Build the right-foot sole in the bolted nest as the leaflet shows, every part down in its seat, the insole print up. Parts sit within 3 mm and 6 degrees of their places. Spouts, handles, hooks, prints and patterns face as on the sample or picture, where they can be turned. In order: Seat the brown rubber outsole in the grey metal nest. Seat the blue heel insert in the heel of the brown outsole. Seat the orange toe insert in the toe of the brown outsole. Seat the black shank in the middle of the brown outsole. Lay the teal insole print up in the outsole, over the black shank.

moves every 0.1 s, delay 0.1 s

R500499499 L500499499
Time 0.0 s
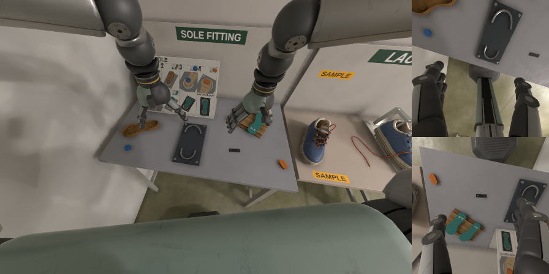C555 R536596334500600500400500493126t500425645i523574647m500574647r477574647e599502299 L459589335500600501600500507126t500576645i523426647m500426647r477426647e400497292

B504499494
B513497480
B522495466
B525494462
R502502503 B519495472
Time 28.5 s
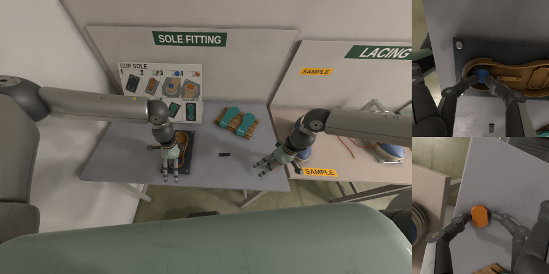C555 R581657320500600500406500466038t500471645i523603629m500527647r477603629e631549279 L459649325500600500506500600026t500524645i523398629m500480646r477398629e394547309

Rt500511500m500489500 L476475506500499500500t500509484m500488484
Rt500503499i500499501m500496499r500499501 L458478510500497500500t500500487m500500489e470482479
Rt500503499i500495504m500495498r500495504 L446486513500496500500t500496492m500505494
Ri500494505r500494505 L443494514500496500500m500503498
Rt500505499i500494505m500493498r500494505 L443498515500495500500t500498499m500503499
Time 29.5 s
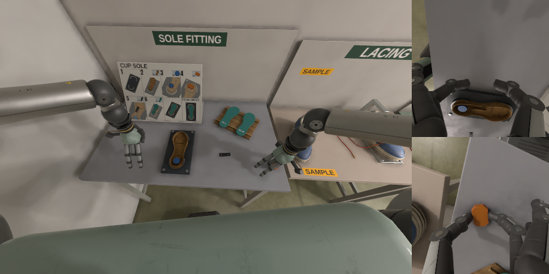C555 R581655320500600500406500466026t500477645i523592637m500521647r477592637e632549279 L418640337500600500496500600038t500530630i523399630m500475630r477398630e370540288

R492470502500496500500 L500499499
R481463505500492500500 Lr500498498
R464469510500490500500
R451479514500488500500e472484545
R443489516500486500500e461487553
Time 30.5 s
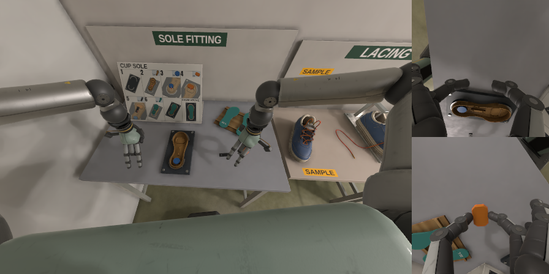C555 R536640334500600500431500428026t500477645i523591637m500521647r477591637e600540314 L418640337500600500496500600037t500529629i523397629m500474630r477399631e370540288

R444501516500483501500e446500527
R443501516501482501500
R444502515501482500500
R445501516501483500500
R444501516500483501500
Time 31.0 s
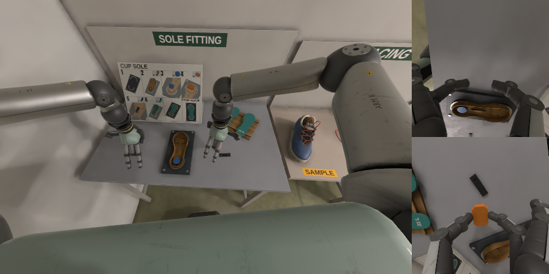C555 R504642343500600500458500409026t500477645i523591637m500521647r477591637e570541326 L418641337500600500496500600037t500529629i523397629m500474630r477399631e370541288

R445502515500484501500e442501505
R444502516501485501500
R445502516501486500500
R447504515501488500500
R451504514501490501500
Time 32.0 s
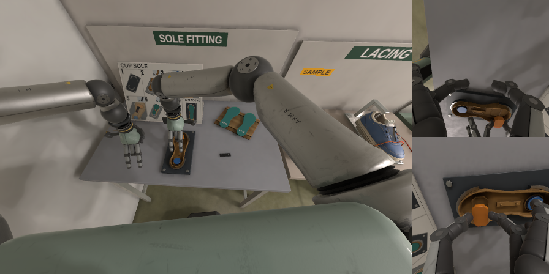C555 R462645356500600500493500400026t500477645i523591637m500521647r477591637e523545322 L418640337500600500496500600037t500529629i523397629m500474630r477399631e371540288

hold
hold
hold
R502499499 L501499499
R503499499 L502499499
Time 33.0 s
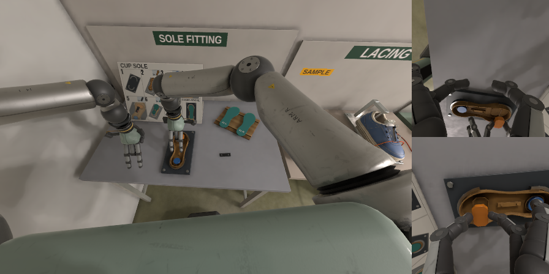C555 R462646356500600500493500400026t500477645i523591637m500521647r477591637e523546322 L418640337500600500496500600037t500528629i523397629m500474630r477399631e371540288

R501514497499501500500 L501501499
R501510498 L501501499t500496500m500505500
R502507499 Lt500497500
R502506498 Lt500502500m500501500
Lt500500499i500503503m500503499r500499499
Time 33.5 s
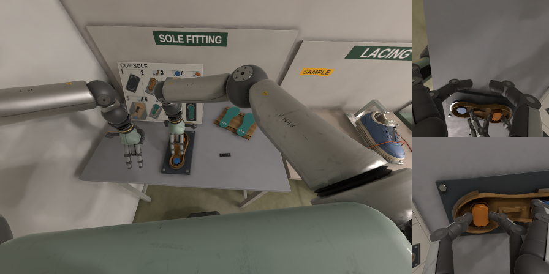C555 R462652355500600499492499400026t500477645i523591637m500521647r477591637e522550322 L418641337500600500496500600026t500524629i523397629m500480630r477400632e371541288

Li500500501m500500501r500497498
Lm500501500
Lt500498499i500501501m500502499r500499499
Rt500503500i500499501m500495499r500499501 Lt500498500i500499499m500499500r500498498
Rt500501500i500500501m500498500r500500501 Lr500499499
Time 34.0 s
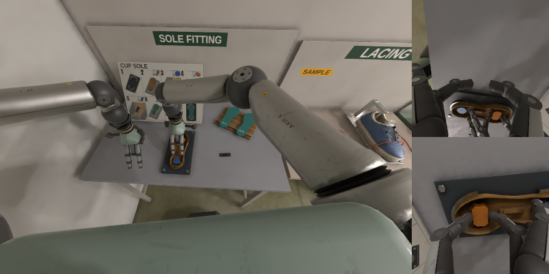C555 R462652356500600499492499400026t500477645i523591637m500521647r477591637e522550322 L418641337500600500496500600024t500523628i523399631m500481630r477399630e371541288

R501499498t500499500i500500499m500501500r500500499
R501498498i500500499r500500499
R501498499t500499500m500501500
R501496499t500499500i500501500m500502500r500501500
R501494499t500498500m500502500
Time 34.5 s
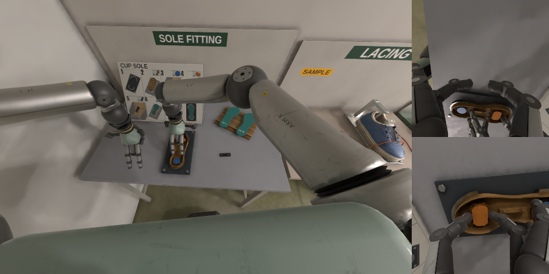C555 R462651355500600499492499400029t500475645i523592637m500523647r477592637e522549322 L418641337500600500496500600025t500522628i523398630m500480630r477398629e371541288

R501493498501499500500
R500493497i500504497r500504497
R500495498i500507495r500507495
Ri500508494r500508494
Ri500507495r500507495
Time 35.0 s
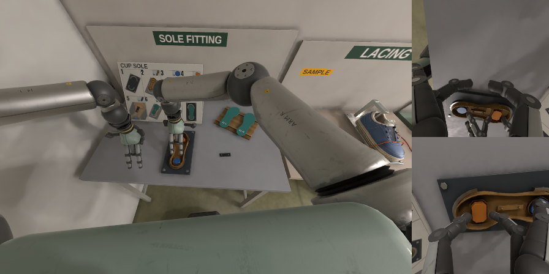C555 R462649355500600500493500400033t500474645i523598633m500524647r477598633e522548322 L418641337500600500496500600025t500522628i523398630m500480630r477398629e371541288

hold
Rt500503500i500503497m500497500r500503497
R502498499t500506500i500501499m500494500r500501499
R502497499t500510500m500490500
Rt500506500m500494500
Rt500506499m500494499
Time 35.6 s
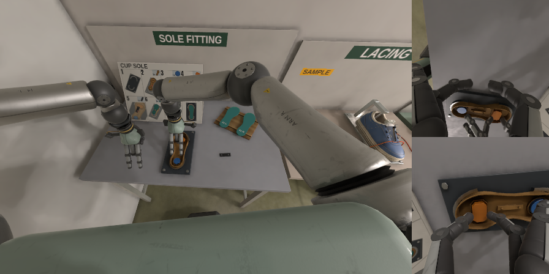C555 R462648355500600500493500400018t500481645i523601631m500517647r477601631e522547322 L418641337500600500496500600025t500522628i523398630m500480630r477398629e371541288

Rt500502499m500498499
Rt500507497i500501499m500489496r500501499
R501500499t500501500i500502498m500499500r500502498
R501501499m500499500
R501501499t500507498i500500499m500490496r500500499
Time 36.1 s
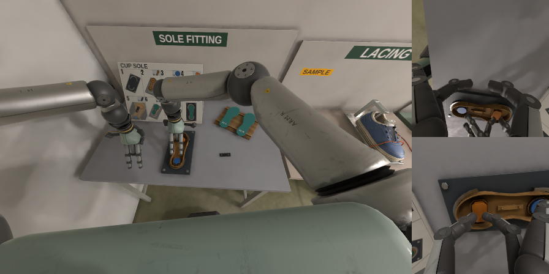C555 R462649355500600500493500400009t500484644i523600631m500512646r477600631e522548322 L418641337500600500496500600025t500522628i523398630m500480630r477398629e371541288

R501502499t500500501i500502498m500501501r500502498
R502503498t500500501m500501500
R502503498t500503499i500503498m500498499r500503498
R503502498t500501500m500503501
R504502498t500501500i500503497r500503497
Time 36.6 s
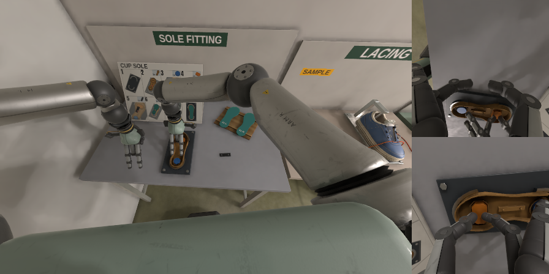C555 R462650355500600500493500400004t500486645i523600632m500508644r477600632e522549322 L418641337500600500496500600025t500522628i523398630m500480630r477398629e371541288

R502501496t500503499i500501499m500499500r500501499
R499501495t500506498i500496503m500494498r500496503
R497501497t500508497i500494505m500493497r500494505
R497501500t500507497i500494505m500495498r500494505 L501499499
R499501501t500501500i500504496m500508503r500504496
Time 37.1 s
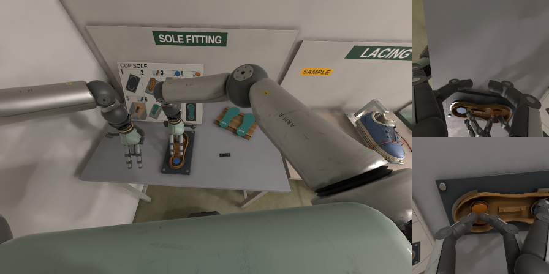C555 R461651356500600500492500400000t500487644i523596634m500503643r477596634e521549321 L418641337500600500496500600025t500522628i523398630m500480630r477398629e371541288

R502501501t500499501m500509504
R503501500
Rt500498502m500507504
R501499499m500508504
Rt500497501m500509504
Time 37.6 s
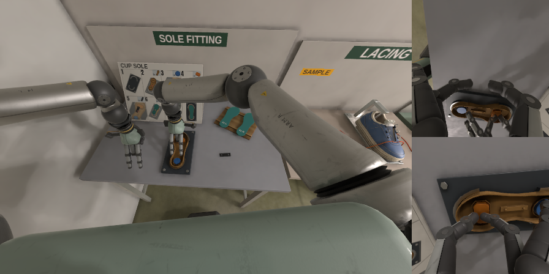C555 R462651356500600500493500400003t500487645i523602629m500508645r477602629e521549322 L418641337500600500496500600025t500522628i523398630m500480630r477398629e371541289

Rm500508503
Rt500499500m500508503
Rm500508503
Rm500508503
R503493499t500497500m500512503 L508499499
R505484499t500493499m500517502 L519499499
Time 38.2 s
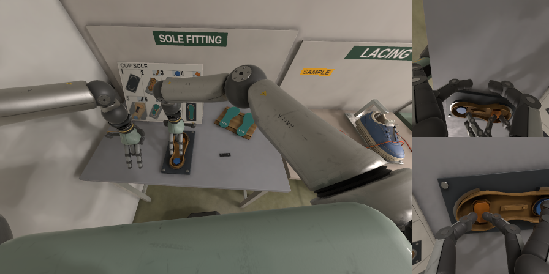C555 R462649356500600499493499400012t500485645i523602629m500515648r477602629e521548322 L419641337500600500496500600025t500522628i523398630m500480630r477398629e372541289

R517479504500497500500t500490499m500512499 L532499499
R534479508500493500500t500488499 L544499499
R547486512500489501500t500491500m500502498 L552499499
R554494514500486501500 L556499499e537493530
R556499514500484500500 L556500498e541489529
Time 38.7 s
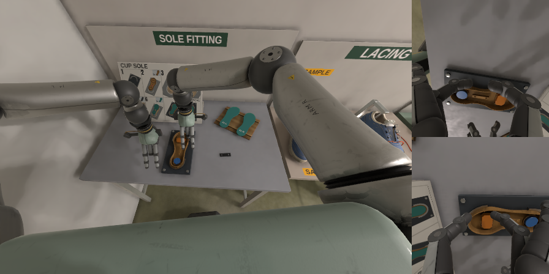C555 R480642361500600500508500400035t500473645i523602629m500526646r477602629e540540326 L443641336500600500496500600025t500522628i523398630m500480630r477398629e385540302

R554500513500483500500 L555500499e543495527
R553499513500482500500 L553500498
R553500513500482500500 L553499498
R555500514500481500500 L556500499
R553500513500481500500 L555500499
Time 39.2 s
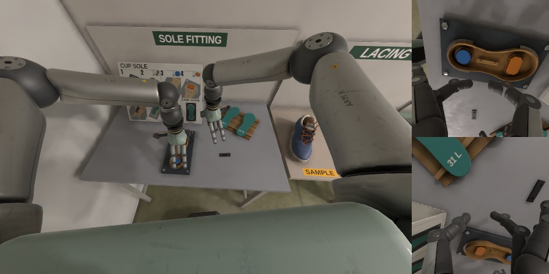C555 R509642369500600500542500409036t500472645i523602629m500526646r477602629e561535326 L473642336500600500496500600025t500522628i523398630m500480630r477398629e409541314

R554501514500481500500e531500496 L555500499e553496513
R553500514500481500500e530504495 L554501499e555492510
R554500513500482500500e529507495 L554501499e554499506
R553500513500483500500e529510494 L553503498
R551501513500485500500e525510494 L551505499
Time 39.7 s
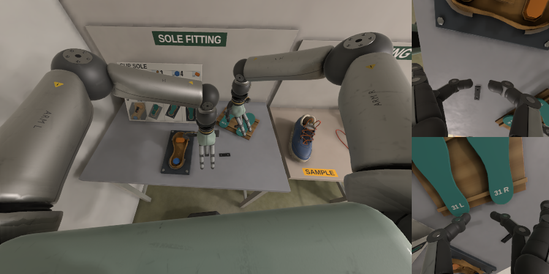C555 R539643377499600499570500429036t500472645i523602629m500526646r477602629e579536323 L503643335500600500496500600025t500522628i523398630m500480630r477398629e438540318

R547500513501487500500e519510495 L548507499
R538499510501490499500e514508496 L539506499
R527499506500493499500 L527506498
R514499503 L513503499
R504499501 L503500499
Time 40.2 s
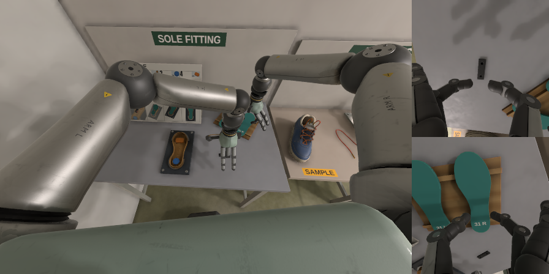C555 R557643382499600499581500441036t500472645i523602629m500526646r477602629e586539321 L521646335500600500496500600025t500522628i523398630m500480630r477398629e455544316

hold
hold
hold
hold
R499498498
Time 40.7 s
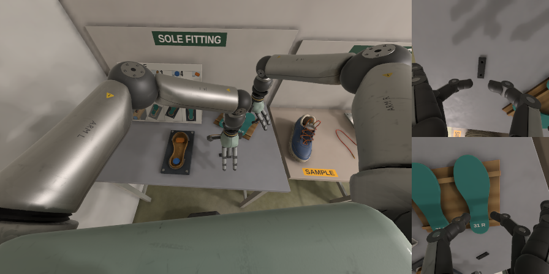C555 R557643382500600500581500441036t500472645i523602629m500526646r477602629e586539321 L522646335500600500496500600025t500522628i523398630m500480630r477398629e456544316

R497498498 L497500499
R497498498
hold
hold
L499500498
L499509498
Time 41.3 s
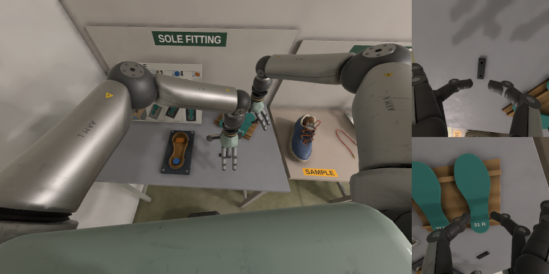C555 R557643382500600500581500441036t500472645i523602629m500526646r477602629e586539320 L521646335500600500496500600025t500522628i523398630m500480630r477398629e456545316

L498520499
L498526500
L497527500
L498522499
L499514499
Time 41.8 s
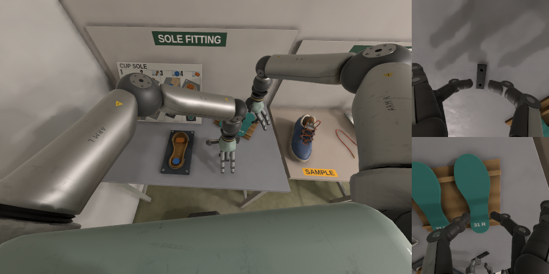C555 R557643382500600500581500441036t500472645i523602629m500526646r477602629e586539320 L520659335500600500496500600025t500522628i523399630m500480630r477398629e457553316

L499507498
hold
hold
Rt500497501i500499502m500503501r500499502 Lt500500501
Rt500486504i500492507m500514504r500492507 Lm500500501
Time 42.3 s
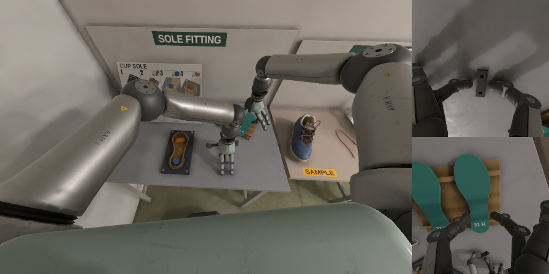C555 R557643382500600500581500441037t500472645i523602629m500527646r477602629e586539321 L520661335500600500496500600025t500522628i523399630m500480630r477398629e458554316

Rt500473505i500482513m500526504r500482513
Rt500461501i500476515m500539500r500476515
Rt500464498i500478512m500536497r500478512
Rt500475496 Lt500499501
Rt500485496
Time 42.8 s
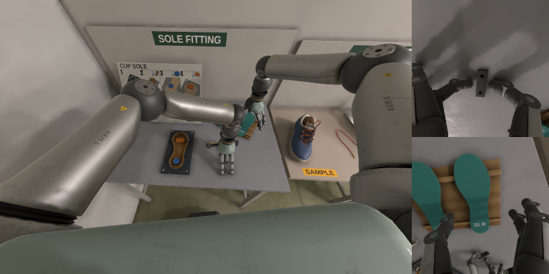C555 R557643382500600500581500441121t500432648i523577646m500570648r477576646e586539321 L520661335500600500496500600024t500522629i523399630m500480631r477398629e457554316

Rt500491497
Rt500495498
Rt500501499i500496500m500497500r500496500 L498500499t500497500m500504500
R499500499t500507499i500493500m500493499r500493500 L497500499t500495500m500505500
R499501499t500510500i500490500m500490500r500490500 L496500499m500505500
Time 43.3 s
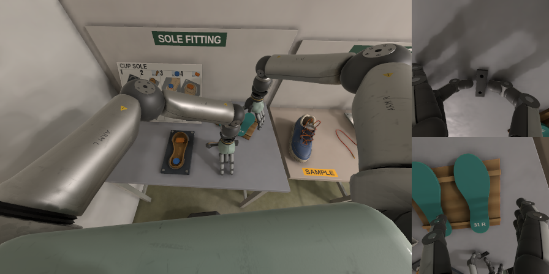C555 R557643382500600500581500441125t500428646i523570647m500570647r477570647e586539321 L520661335500600500496500600019t500520629i523399630m500482631r477398629e457554316

Rt500511500i500490500m500490500r500490500 Lm500505500
R499500498t500509500i500489500m500490500r500489500 Lt500497500m500505500
Rt500508500i500489500m500489500r500489500 Lm500505500
Rt500506500i500489500m500490500r500489500 Lt500501499i500499499m500502499
Rt500506500i500489500m500490500r500489500 Lt500499498i500501501m500504497r500504503
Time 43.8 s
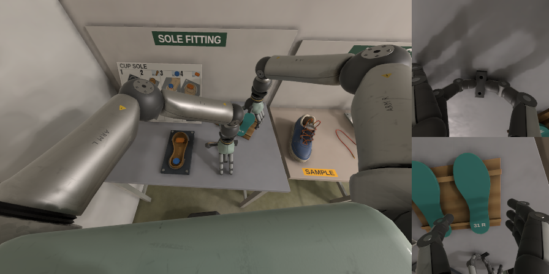C555 R557644382500600500581500441096t500440646i523554647m500554647r477554647e586539321 L520661335500600500496500600013t500517629i523399630m500486631r477398629e457554316

Rt500506500i500489500m500489500r500489500 Li500503503m500504497r500506505
Rt500507499i500489500m500489500r500489500 Lt500496499i500504504m500505498r500506505
Rt500508499i500495500m500490500r500496500 L499496499i500505504r500506504
Rt500509499i500495500m500496500r500495500 L499488499r500506505
Rt500510500i500497500m500497500r500496500 L497478499500505500500i500503502m500506498r500506505
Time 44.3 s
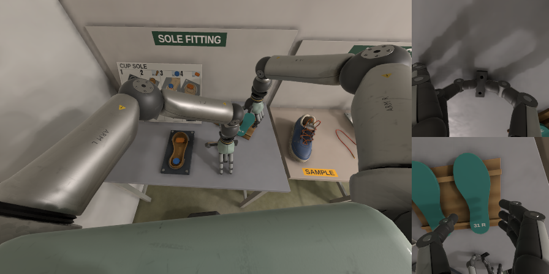C555 R557644382500600500581500441073t500450645i523542647m500541647r477543647e586539321 L520659335500600500496500600012t500517629i523405636m500487630r477405635e456553316

Rt500506500i500500499m500500499r500500499 L493467500500512501500t500496498i500501501m500507497r500506504
Rt500501500i500498500m500496500r500498500 L483465500500520500500t500495497i500501501m500508496r500507504
Rm500499500 L471470500500527500500
Rt500502500 L462479501500531500500t500494497i500502501m500509496r500507504e468472502
Rt500505500 L460489500499532500500r500507504e470477500
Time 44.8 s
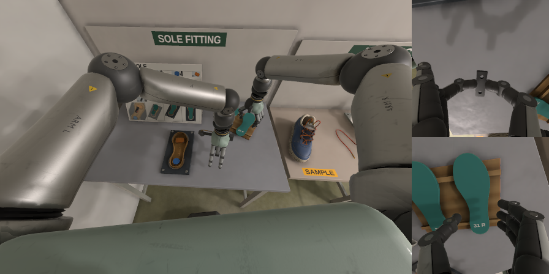C555 R557644382500600500581500441067t500454645i523539647m500539647r477539647e586539321 L508644336500600501536500593012t500517629i523409638m500487631r477413640e445538318

L460495500499532500500e470482499
R500499499t500501500i500499500m500499500r500499500 L462498500500532500500i500504503m500509495r500506503e472486498
Rt500504500i500497500m500497500r500497500 L462500501500532499500i500506503e473488497
Rt500501500i500499500m500500499r500499500 L462502500499532499500e474488496
Ri500501500m500501500r500501500 L461502500499531500500i500501501r500502501
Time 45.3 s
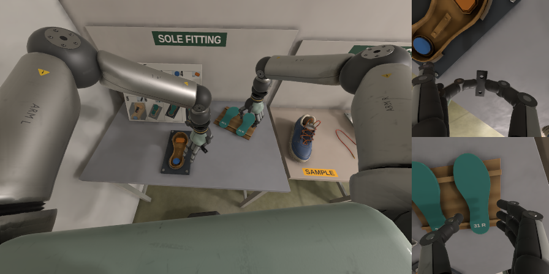C555 R557644382500600500581500441061t500459645i523538647m500537647r477538647e586539321 L488643337500600500583500556011t500517629i523416642m500487631r477421644e429529316

Rr500501500 L459502500500532500500i500503501
Ri500501500r500501500 L459503501500531499500
L456505501500530499500i500498499e465503493
L461506500500525500500e463514494
L470507500500518500500e472514495
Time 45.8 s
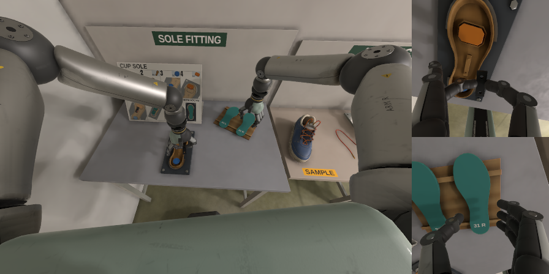C555 R557644382500600500581500441062t500459645i523539647m500539647r477539647e587539321 L465646338500600500600500503011t500517629i523417644m500487631r477422645e411528313

L481504500500511500500
L492502499
hold
hold
L500499499
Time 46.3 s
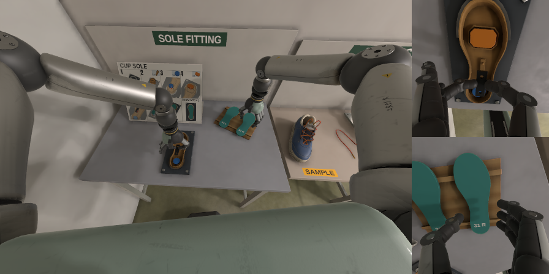C555 R557644382500600500581500441062t500459645i523539647m500539647r477539647e587539321 L461647339500600500600500494011t500517629i523413641m500487631r477422645e407529312

R499503499 L500502501
R498511499 L501508506
R497517499501499500500 L501512507
R498520499 L501513505e501520504
R499518499 L500512501e498521503
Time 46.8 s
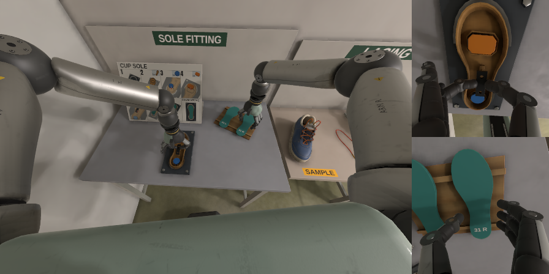C555 R557651382500600500581500441062t500459645i523539647m500539647r477539647e585543321 L461652341500600499600500494011t500517629i523413641m500487631r477422645e409534313

R499513499 L499507498e500513502
R499507499 L499502498
L499501499
L499501501
L500501502
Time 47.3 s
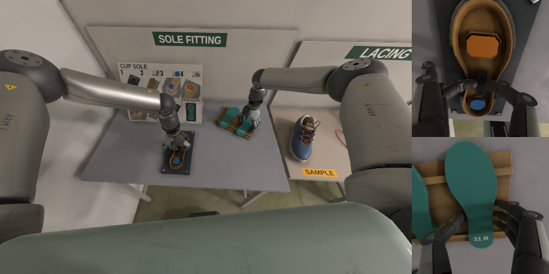C555 R556655382500600500581500442062t500459645i523539647m500539647r477539647e584546322 L461655342500600500600500494011t500517629i523413641m500487631r477422645e408538314

L501501501
L502500498
L501501497
L500502498
hold
